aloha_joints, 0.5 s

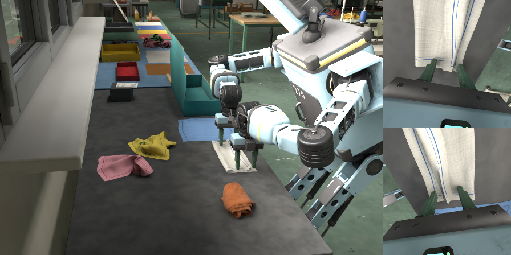R joints 105 19 -94 108 76 -86 0, 412 -26 19, 0 0 -100, 100 0 0, 50. L joints 94 45 -82 123 72 -92 -15, 402 176 20, -1 0 -100, -100 1 1, 50. Torso joints 395. Base. Camera 837 1381 710, -17 -90 -40, -98 18 2
[1.647, 0.789, -1.427, 2.144, 1.256, -1.604, -0.254, 0.45, 1.833, 0.332, -1.635, 1.889, 1.327, -1.508, -0.001, 0.45, 0.395, 0.000, 0.000, 0.000]

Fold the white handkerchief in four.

[1.649, 0.786, -1.425, 2.130, 1.258, -1.603, -0.265, 0.45, 1.834, 0.329, -1.632, 1.872, 1.329, -1.506, -0.016, 0.45, 0.395, 0.000, 0.000, 0.000]
